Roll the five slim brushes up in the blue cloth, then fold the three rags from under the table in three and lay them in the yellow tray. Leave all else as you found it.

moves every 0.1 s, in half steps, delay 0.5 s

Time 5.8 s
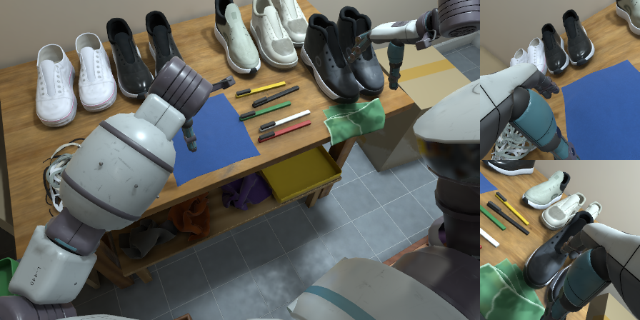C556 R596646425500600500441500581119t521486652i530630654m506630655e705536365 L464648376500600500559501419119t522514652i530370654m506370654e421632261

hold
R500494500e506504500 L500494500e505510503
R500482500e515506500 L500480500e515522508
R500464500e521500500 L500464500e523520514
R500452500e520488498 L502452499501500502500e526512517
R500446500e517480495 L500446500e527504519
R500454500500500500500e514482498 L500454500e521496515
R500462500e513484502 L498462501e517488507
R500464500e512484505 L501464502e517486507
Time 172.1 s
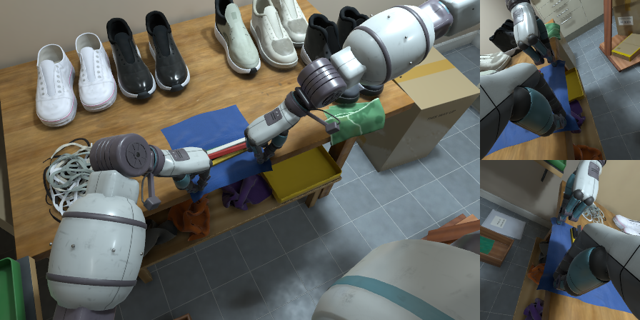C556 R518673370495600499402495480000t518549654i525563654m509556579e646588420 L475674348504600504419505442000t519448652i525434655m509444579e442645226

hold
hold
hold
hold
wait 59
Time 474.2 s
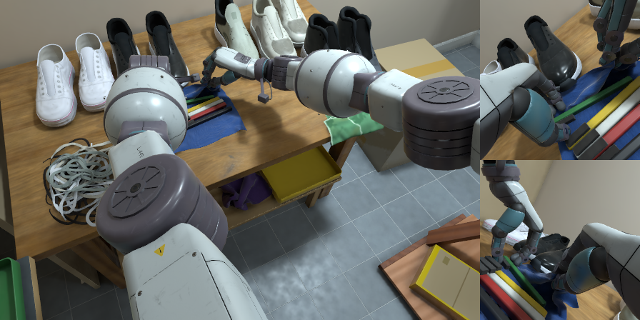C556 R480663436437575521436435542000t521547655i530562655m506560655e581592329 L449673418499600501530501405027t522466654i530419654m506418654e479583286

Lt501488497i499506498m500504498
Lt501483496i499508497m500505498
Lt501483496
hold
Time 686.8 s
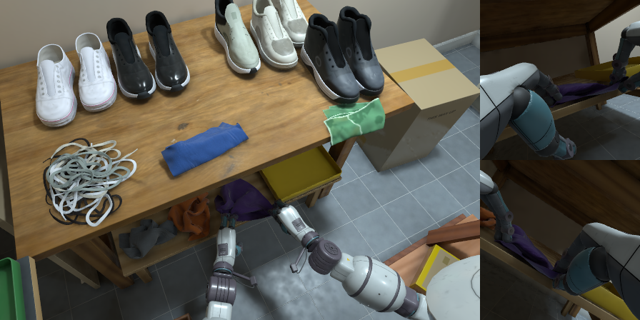C556 R537773377464572560464430562000t521549654i531565656m506564654e669766276 L501780360525574562524557421082t521494653i530391655m506392655e482745193

R523498508
R521498506
R514500506 Lm498503500
hold
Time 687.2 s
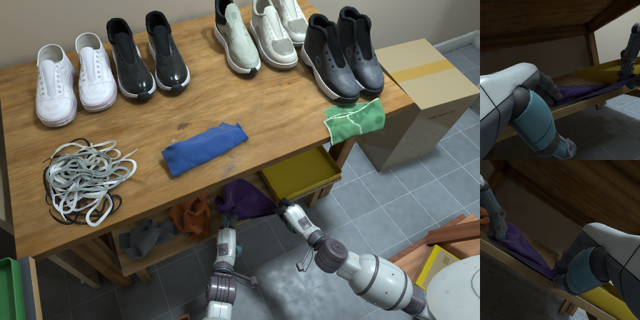C556 R543772378464572560464430562000t521549654i531565656m506564654e675764277 L501780360526574562524557421081t521494653i530391655m506393654e482745193

hold
R502502499 Lm498502500
hold
L498504499t500497500i500501500m498501500
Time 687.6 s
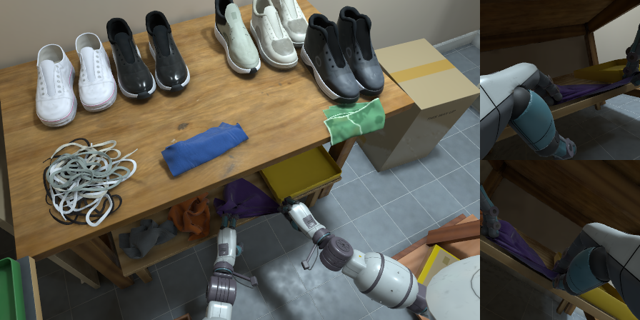C556 R546771379464572560464430562000t521550654i531565656m506564654e678763277 L501780360526575561523557421081t521494653i530391655m507393654e481745193

L498496499496498501500t500494500i500504500m499501500
L498488499497496503500m499500500
L501480498497496503500i500504500
L501480498497496503500t500498500i500501500m500502500
L499482498495496506500t501500500m501500500
L499486498495494510500t500499500i500501500m500504500
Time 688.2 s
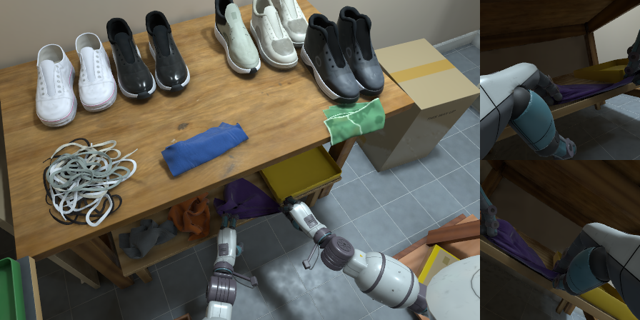C556 R547771379464572560464430562000t521550654i531565656m506564654e678763277 L501780360526575561523557421081t521493653i530391655m506392654e481745193

L498484499491490513500t500496500i500502500m500501500e532520501
L496480499490488516500t500500501i500499500
L495478497491488517500t500501500i500500499m500501500
R500500500 L495480497491488517500i500501500m500502500
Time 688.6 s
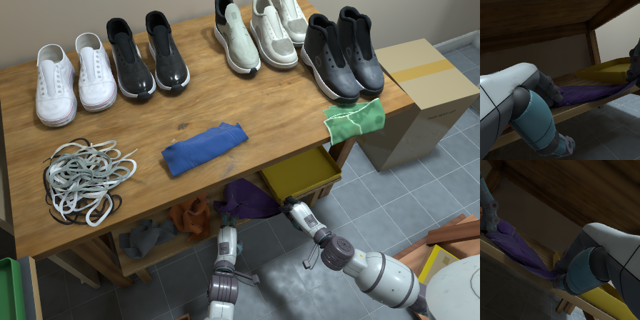C556 R547771379464572560464430562000t521550654i531565656m506564654e679763277 L501776360523577560524556420073t521488653i530396655m505393654e484746192

L495480497489488518500i500501500
L495480497490490516500
L496484499493492512500
L498490499495494510500
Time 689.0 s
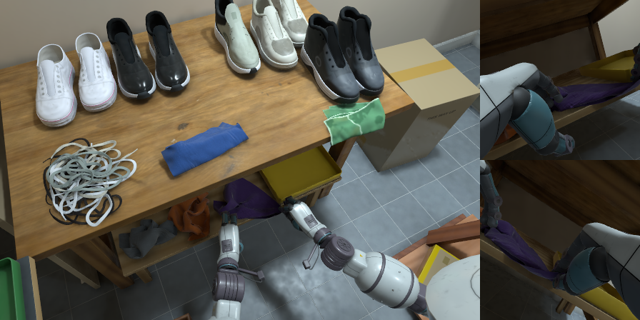C556 R547771379464572560464430562000t521550654i531565656m506564654e679763277 L499772359510582556524553419071t521487654i530396655m506395654e491751193

hold
L500498500
hold
hold
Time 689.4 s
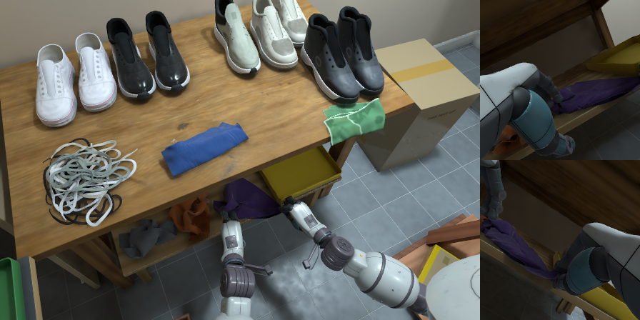C556 R547771379464572560464430562000t521550654i531565656m506564654e678763277 L498768358496586551525550417071t521488653i530397655m506396654e497755196

R500490500498500499500 L501500498t500497500i500502500m500502500
R502478499497500497500 L502498493t500494500i500505500m500506500
R501466498494500495500 L502498487499502498500t500495500m500505500
R501460498493500496500e508490539 L502496485t500495500i500505500m500505500
R501454498493500496500e505490544 L502496485498502499500t500496500i500505500m500505500
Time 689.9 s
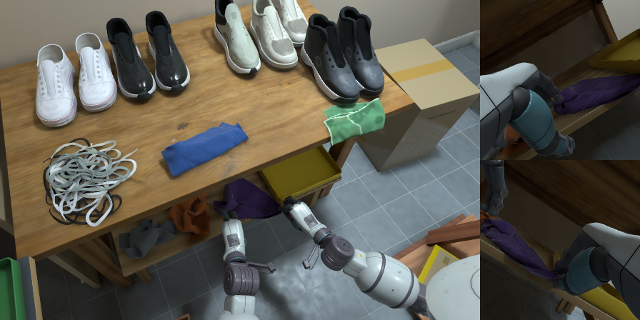C556 R547771379464572560464430562000t521550654i531565656m506564654e678763277 L497767358492587549525550417071t521488653i530397655m506397654e498755196

R501456498492500494500e502490541 L502496485498502499500t500496500i500505500m500505500
R501458496492500494500e499492538 L501496483498504499500t500496500m500503500
R501456496490500495500 L501496483i500502500
R503456495490500495500 L504498484498502499500t500501500
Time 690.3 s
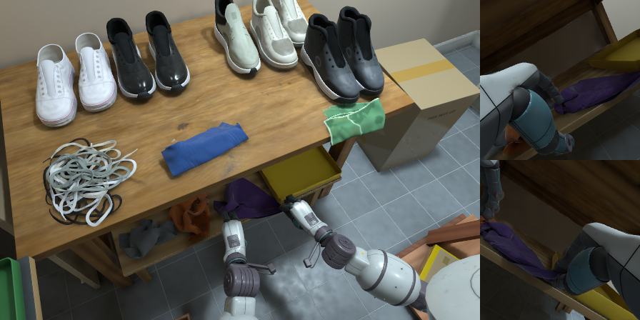C556 R547767379466574558462433564000t521550654i531565656m506564654e680762281 L498767357493587549525549417062t521483653i530401655m506401654e497755195

R503456495492500494500 L506498486497502497500t500499500i500501500m500501500
R500456494490500495500 L507500488497504497500i500499500m500500501
R500456494488498493500e482490545 L509500489496506495500t500499500i500499500m500500501
R500456492487498491500e479488550 L510500491494506493500m500499500
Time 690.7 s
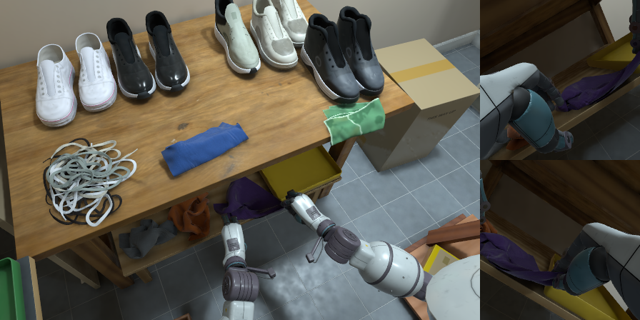C556 R547757377469579553460438568000t521550654i531565656m506564654e680760291 L498766353495588548523548415051t521478653i530406655m506407654e494752191

R500456492486498489500 L510502493494506493500m500500499
R498456488484498490500 L512504492494508493500
R498458488484498490500 L512504492494508493500
R498458488483498491500 L513502494494506493500
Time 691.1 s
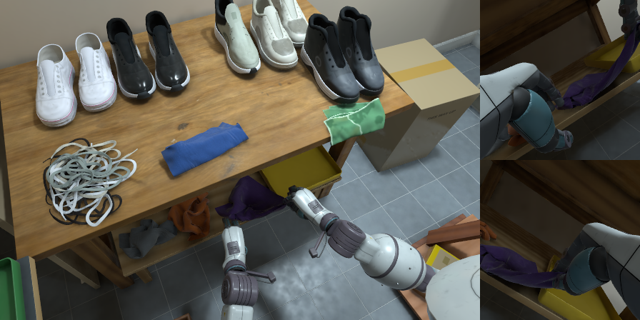C556 R548749376471583548458444571000t521550654i531565656m506564654e678759296 L499766350497588547523546414050t521478653i530407655m506407655e492751189

R498460486482496489500 L513502494494506495500
R498468478481494487500e456488547 L513502494494506495500
R498480471481494485500e458488540 L513504494494506493500
R499490475482496489500e464492525 L511504497494504495500
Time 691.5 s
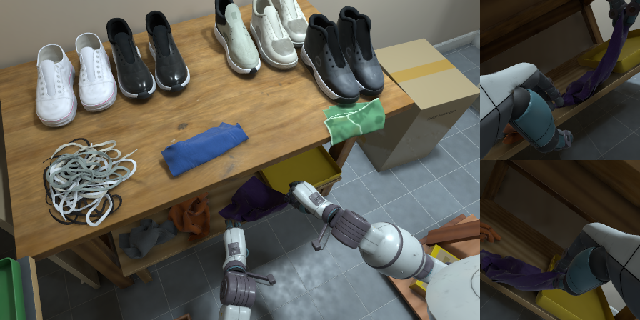C556 R548740373476589539453454576000t521550654i531565656m506564654e673757306 L502767348503590543520542411051t521478653i530406655m506407654e487747189

R499496482487498491500 L508502498497504497500
hold
hold
R500500500
